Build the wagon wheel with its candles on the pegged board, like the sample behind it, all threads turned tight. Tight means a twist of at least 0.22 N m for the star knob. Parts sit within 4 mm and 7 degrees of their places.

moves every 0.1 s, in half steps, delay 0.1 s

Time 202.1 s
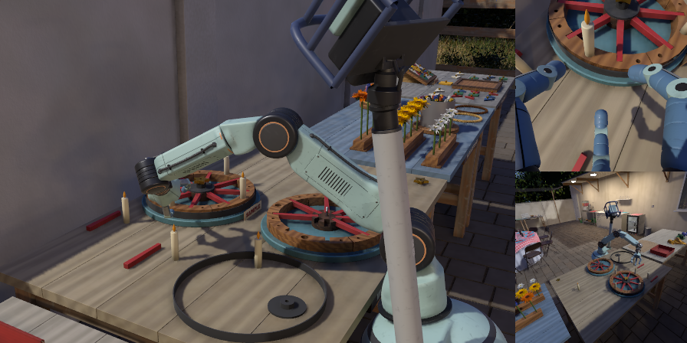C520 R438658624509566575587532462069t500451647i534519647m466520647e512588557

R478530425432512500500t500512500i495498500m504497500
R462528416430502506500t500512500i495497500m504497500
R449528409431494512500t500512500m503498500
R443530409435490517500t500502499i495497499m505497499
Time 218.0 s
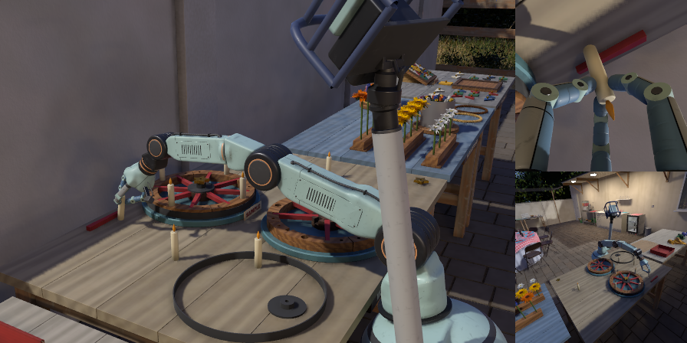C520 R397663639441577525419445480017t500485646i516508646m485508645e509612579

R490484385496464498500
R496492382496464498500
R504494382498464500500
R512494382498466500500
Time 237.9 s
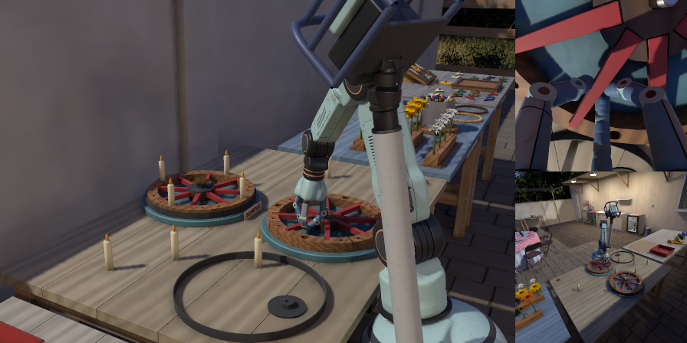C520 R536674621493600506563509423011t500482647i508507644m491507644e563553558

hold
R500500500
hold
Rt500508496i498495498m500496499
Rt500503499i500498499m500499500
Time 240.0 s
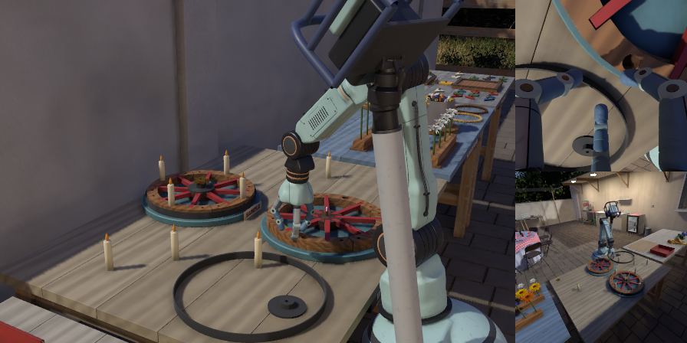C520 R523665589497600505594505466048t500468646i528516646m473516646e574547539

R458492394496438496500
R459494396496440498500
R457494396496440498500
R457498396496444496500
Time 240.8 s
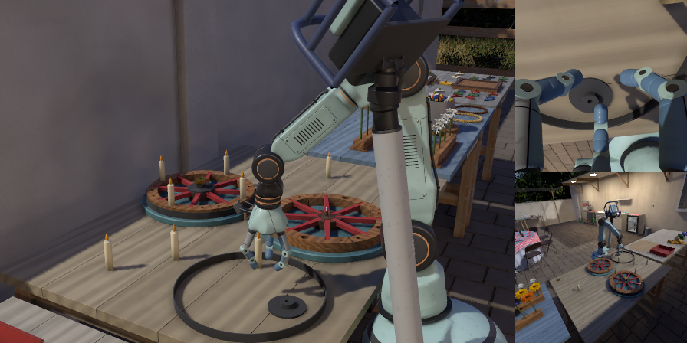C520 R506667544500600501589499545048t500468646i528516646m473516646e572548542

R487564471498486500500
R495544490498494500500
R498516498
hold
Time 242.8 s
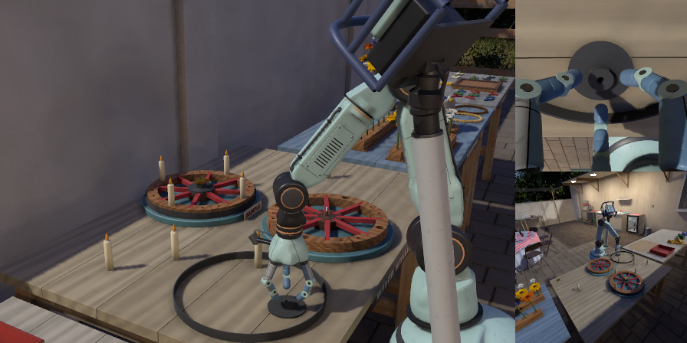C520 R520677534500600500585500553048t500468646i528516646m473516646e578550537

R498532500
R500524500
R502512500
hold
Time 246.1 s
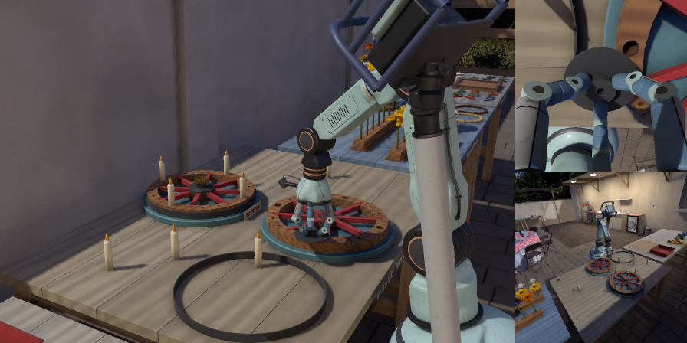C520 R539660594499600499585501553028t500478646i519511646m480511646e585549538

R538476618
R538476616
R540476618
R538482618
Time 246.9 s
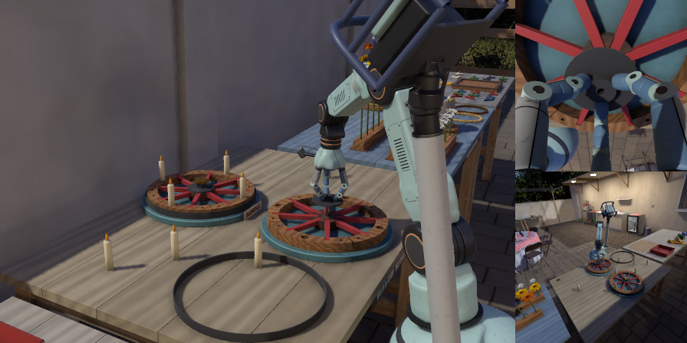C520 R553658636500600499585501553029t500478646i519511646m480512646e577556561

R500510504
hold
hold
hold
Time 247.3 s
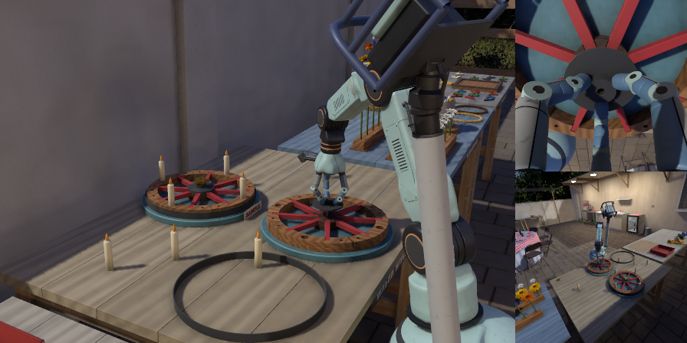C520 R553660637500600500585500553029t500478646i519511646m480512646e577557564

R498502500502498500500
R498506498502498502500
R498506498i485492493
R500504500
R500504500
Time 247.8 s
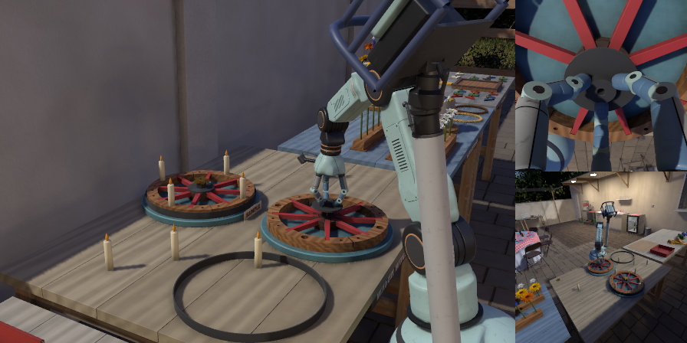C520 R553662637499600501584501554029t500478646i519512646m480512646e577557564

R500504500
R500504500
R500506500
R500508500
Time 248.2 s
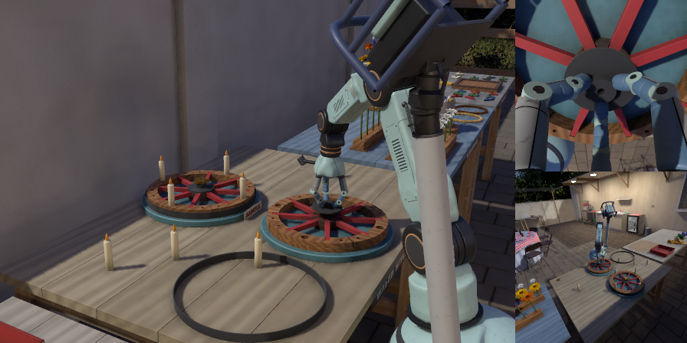C520 R553663637499600501584501554029t500479646i519512646m480512646e576558564

R500508500
R500508500
R500510500
R500510500
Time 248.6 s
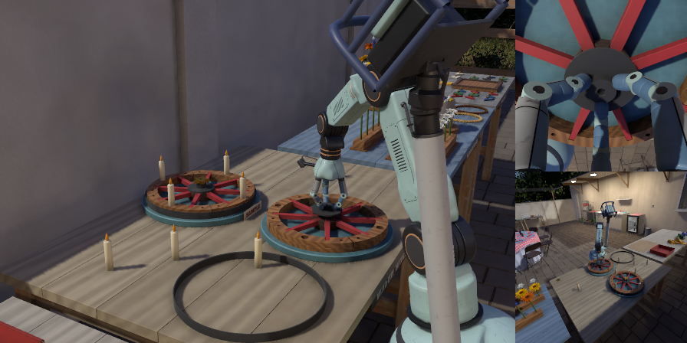C520 R553665637499600501584501554029t500479646i519512646m480512646e576558565

R500510500
R500510500
R500508500
R500508500
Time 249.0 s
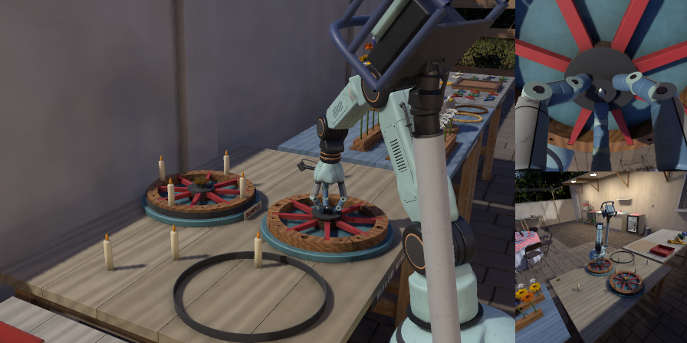C520 R553668637499600500584501554029t500479646i519512646m480512646e575559566

R500508500
hold
hold
R502502500t500508496i489494495m511495495
R502502500500502500500t500502499i497498499m503499499
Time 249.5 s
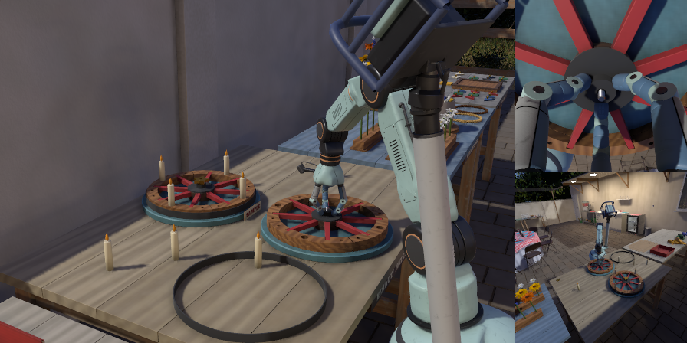C520 R553669637499600501584501554029t500478646i519512646m480512646e575559567

Rt500499500i501501500m499501500
R498496498500498500500t500498500i502501500m497502500
R490480491500494500500
R475462483500488500500t500499500
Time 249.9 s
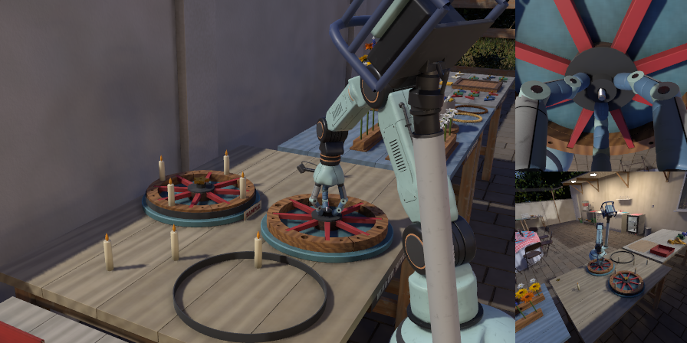C520 R552668637499600501584501555034t500476646i522514647m478513646e575558566

R444466465500476500500
R417484448500464500500t500499500m501499500
R403498437500454500500t500498500i501500500
R399504435500446500500m500499500
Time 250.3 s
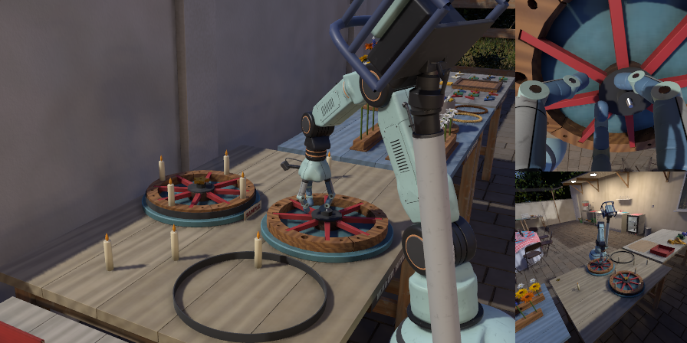C520 R536663626499600501567500574034t500475646i521513646m478513646e573557559

R397504435500440500500
R397504435498438500500
R399506435498438500500
R399506435500438500500
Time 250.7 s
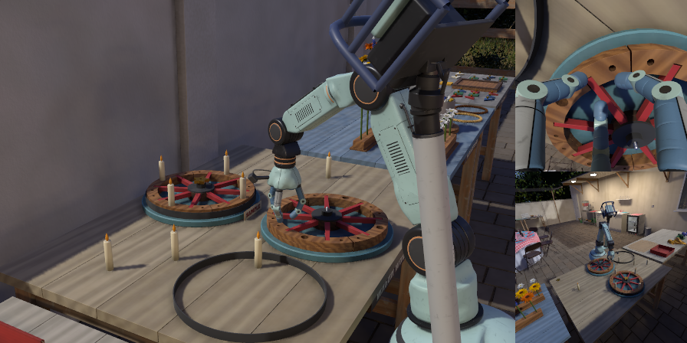C520 R514664612500600501527499596036t500474646i522513646m477513646e566558557

R397506433500438500500
R399508435498442502500
R401518437498450502500
R411528443498460500500
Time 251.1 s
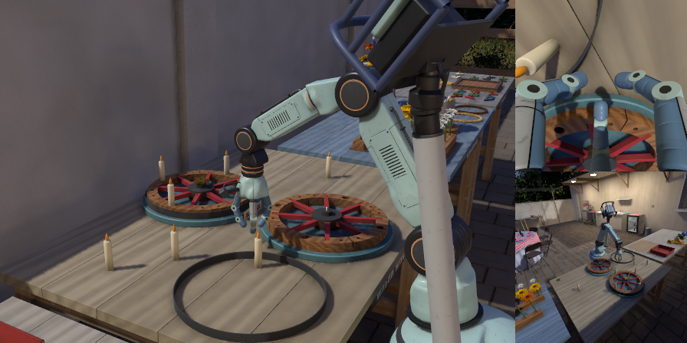C520 R492666598500600500484500599036t500474646i522513646m477513646e557563556

R438542461500472500500
R469548482500486502500
R490532495
R498510498500498502500
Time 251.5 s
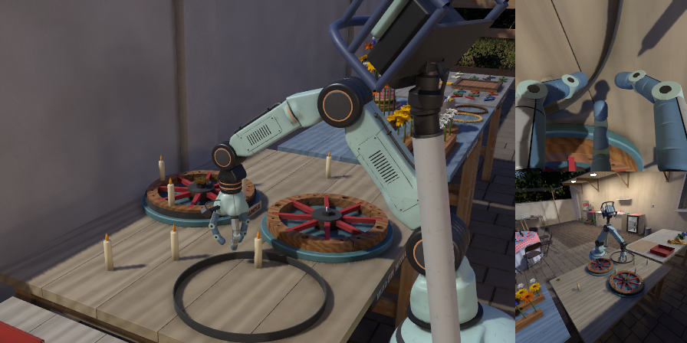C520 R483675592501600500471500596036t500474646i522513646m477513646e550568556

hold
R502500500
R502504502
R502520500
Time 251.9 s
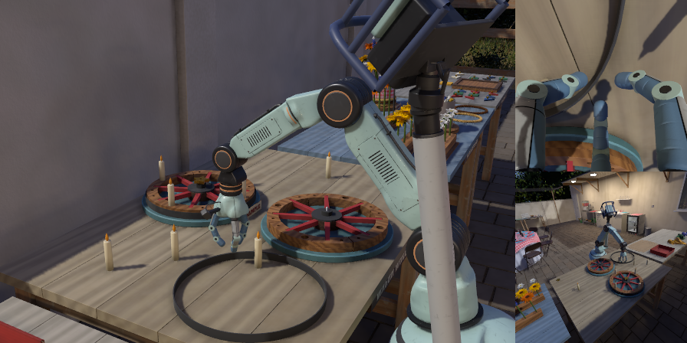C520 R484675592500600500470500596036t500474646i522513646m477513646e550568556

R502536498
R502540498
R500532500
R500516500
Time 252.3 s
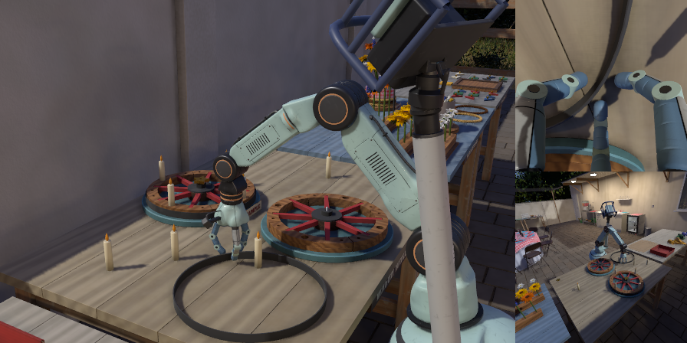C520 R484683592500600500470500596036t500474646i522513646m477513646e547570558

R500506500
hold
hold
Rt500504500i496497500m504498500
hold
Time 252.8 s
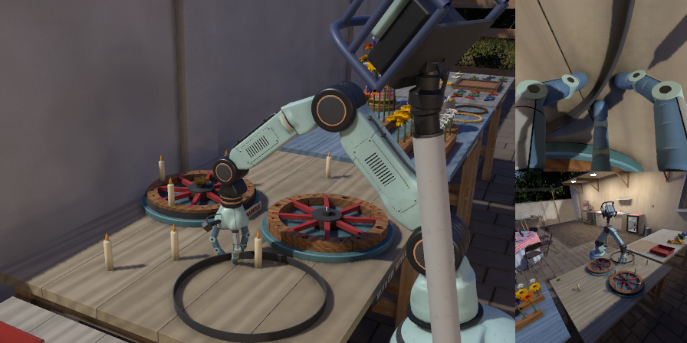C520 R484683592500600500471500596035t500475646i522513646m478512646e547570558

Rt500504500
Rt500504500i496497500m504498500
Rt500504500i496498500m504498500
Rt500504500i496498500
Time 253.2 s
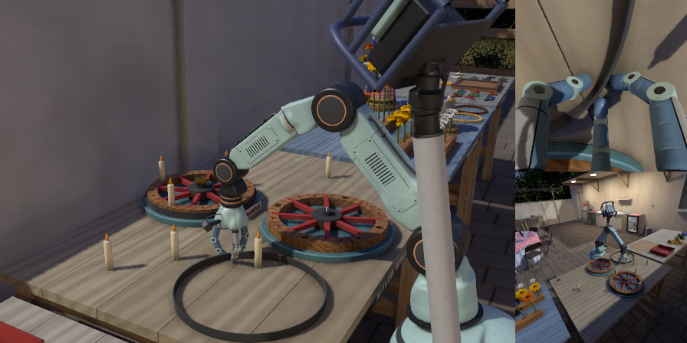C520 R484683592500600500471500596023t500480646i517510647m483510646e547570558

Rt500504500i496498500m504498500
Rt500504500i496497500m504498500
Rt500504500i496497500m504498500
Rt500504500i496497500m504498500
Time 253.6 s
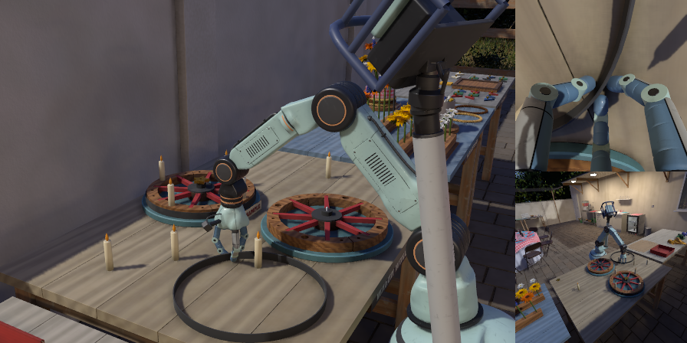C520 R484683592500600500471500596014t500485646i512507647m487508646e547570558

Rt500504500i496498500m504498500
Rt500504500i495498500m504498500
Rt500501500i495498500m504498500
Rt500499500i495497500m504498500
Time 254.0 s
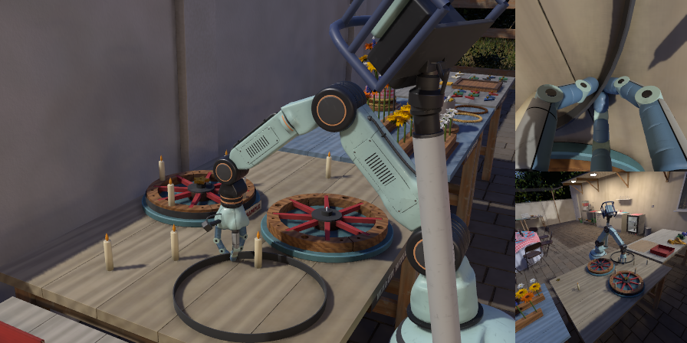C520 R484683592500600500471500596005t500488647i507505647m491505647e547570558

Rm504497500
Ri499499500m504497500
R500500500498500500500t500506497i492495495m507496496
Rt500516491i480489485m518490486
Rt500524486i470483474m528484475
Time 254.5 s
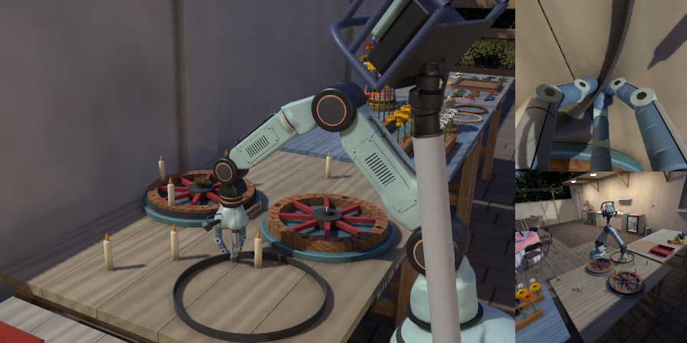C520 R484683592500600500471500596001t500488646i506503647m493503647e547570558

Rt500525484i469482471m529483472
R500494500502500500500m529484474
R502472498506502502500i470483472
R502444496512502505500
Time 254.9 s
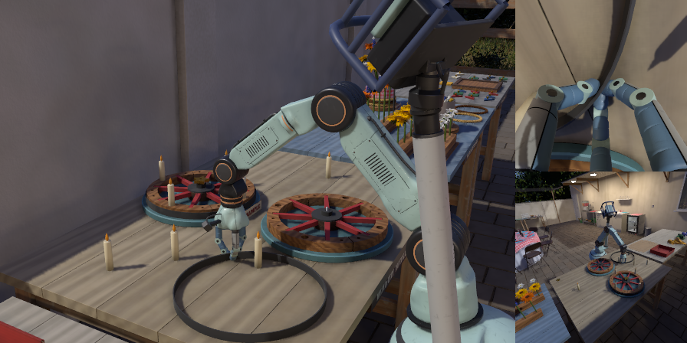C520 R484683592500600501471499596000t500490645i505502646m495503646e548569557

R502422496518502505500t500523485
R502408498522500505500
R500404506522500505500
R497404514522500507500
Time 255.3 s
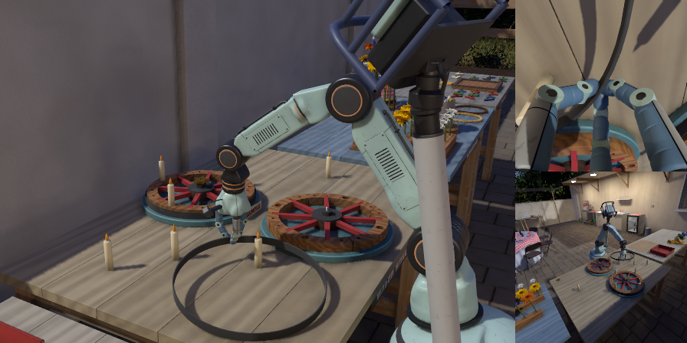C520 R484666592496599514472485595000t500490645i505502646m495503646e558560550

R495406516522500507500
R495406512524500505500
R497406510524500505500
R500406506524500507500
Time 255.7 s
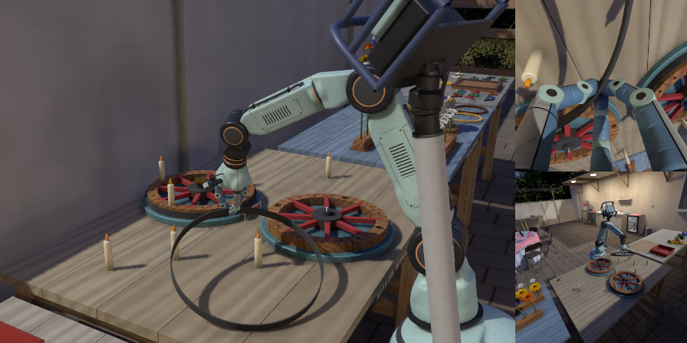C520 R483645595491594531473467590000t500490646i504502646m495503646e566555545

R502406498526500507500
R503406488528500507500
R507408478528502507500
R510414468528502507500
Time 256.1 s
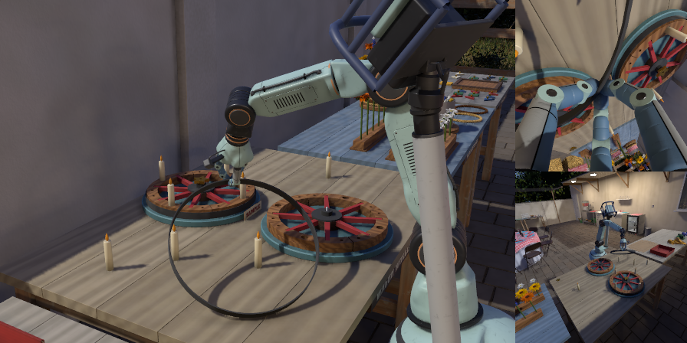C520 R483625594485585550475448582000t500490646i504503646m495503646e576551539

R512420457528500507500t500524484
R517428445526500507500
R522438433524500507500
R522446425524500507500
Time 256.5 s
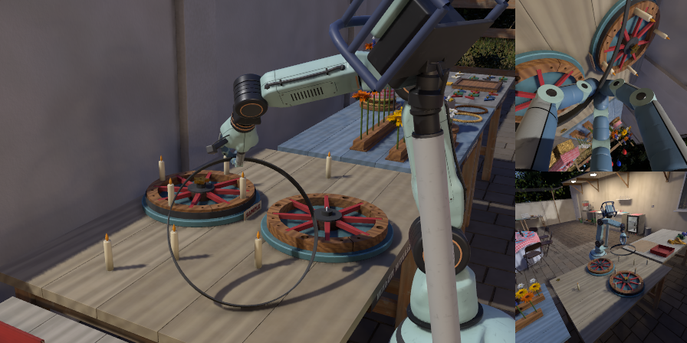C520 R486607585480572566480431569000t500489646i504503646m495503646e586548537

R524456421524500507500
R524464417522500505500
R525470413520500505500
R525476411520502505500
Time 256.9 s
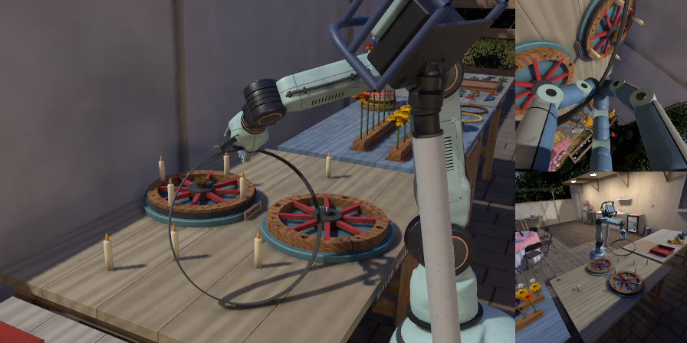C520 R491598567476557578484418555000t500489646i504503646m495503646e590548538

R527482411520502505500
R526482417518502503500
R521458453508504500500
R518430495498506498500
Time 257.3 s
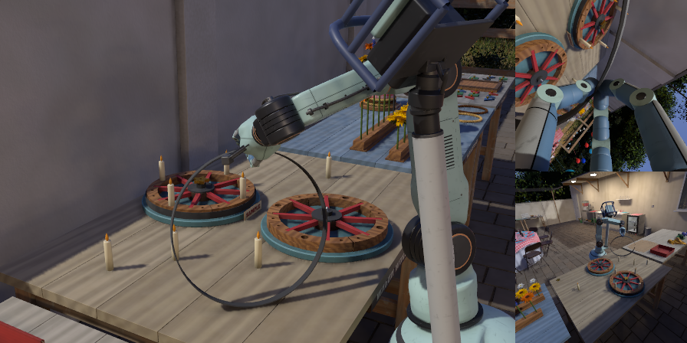C520 R496593551474545586488411543000t500488646i504502646m495503645e588548538

R530424530492512498500t500526483
R544434546490518497500
R553450557490522497500
R557460561490526497500
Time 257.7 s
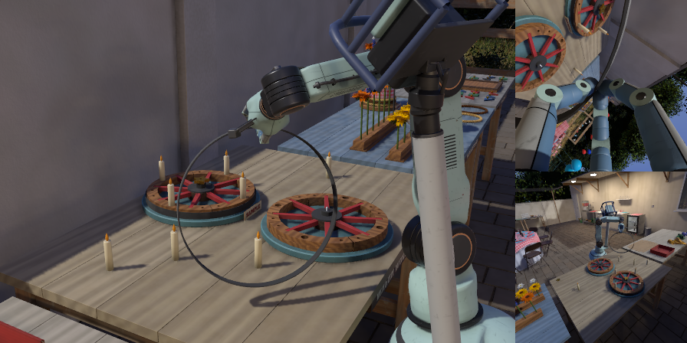C520 R504577557484549586492413548000t500488646i504502646m495502645e594548541

R559466563492528498500
R561472565496530498500
R561476565500530498500
R559476565502528500500
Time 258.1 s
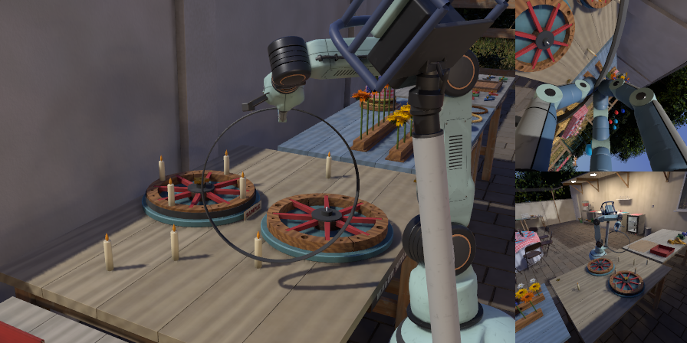C520 R518571571503552585501415552000t500487647i504502646m495502645e600547541

R561478565504528498500
R561480563506526498500
R561488563508522498500
R559500563510518499500
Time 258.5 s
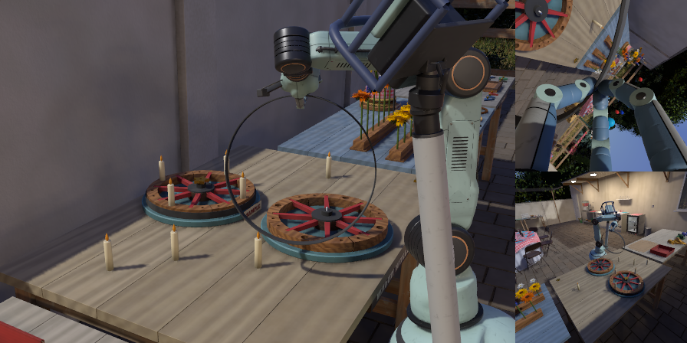C520 R531567586520549585511413548000t500487647i504502646m495502645e606547538

R542522544508514498500
R521540523504508498500
R506532508
hold
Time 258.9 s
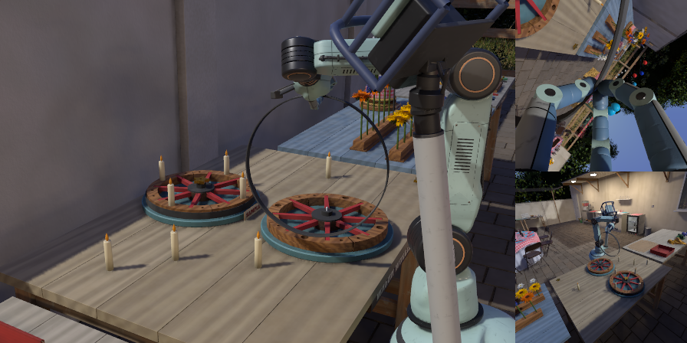C520 R539572595528544585513410542000t500487647i504502646m495502645e609547535

hold
hold
hold
hold
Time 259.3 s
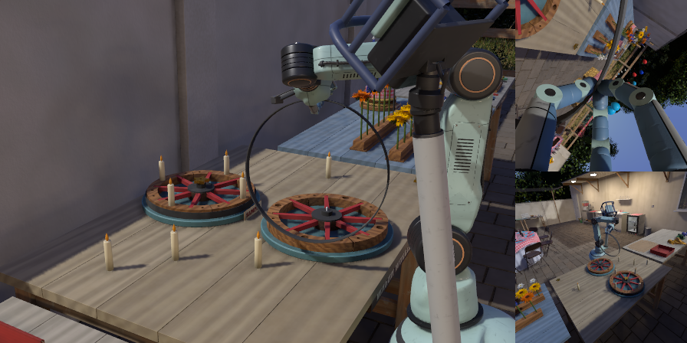C520 R539573595528544585513410542000t500487647i504501646m495502645e609547536

R497522512
R497548526500500500500
R504558542
R517554557498500502500
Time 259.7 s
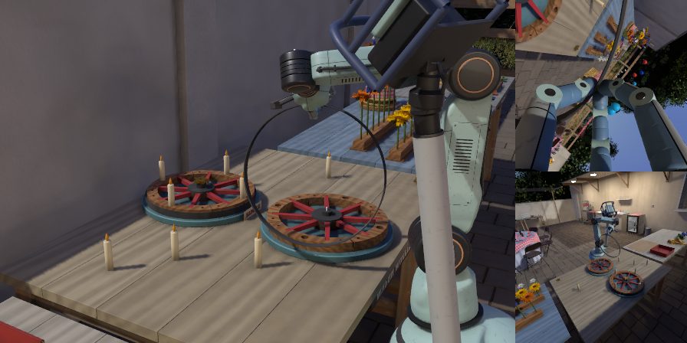C520 R539580599528544586513410541000t500487647i504501646m495502645e608547533

R532542572490500503500
R540528582482500507500
R539522588478500509500
R533528588476498509500
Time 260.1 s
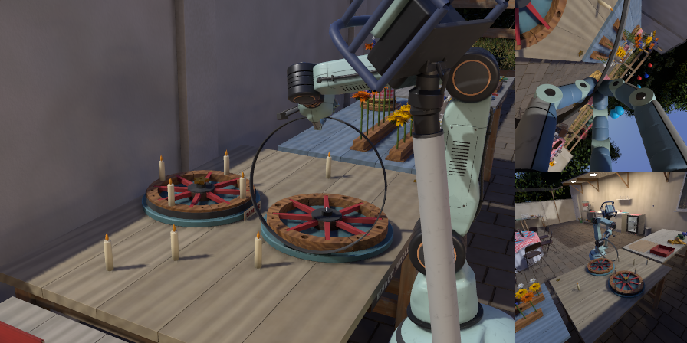C520 R546589615527552581516414549000t500488646i504502646m495502645e606547526

R527534588476498509500
R527540588476500509500
R528544586476500509500
R526548583476498509500
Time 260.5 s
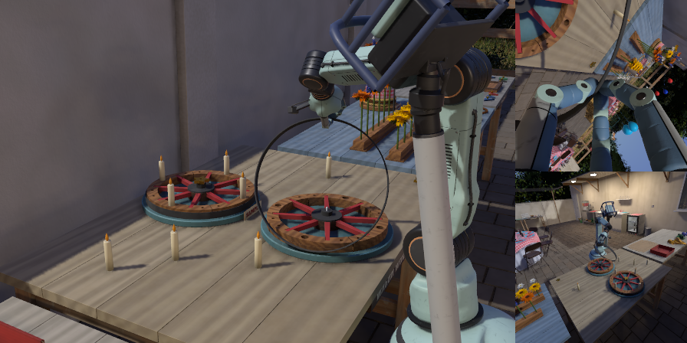C520 R552597634524567571521425563000t500489646i504503646m495503645e594547526

R526554581476498509500
R524558577478500509500
R524562575476500509500
R522566571476500509500
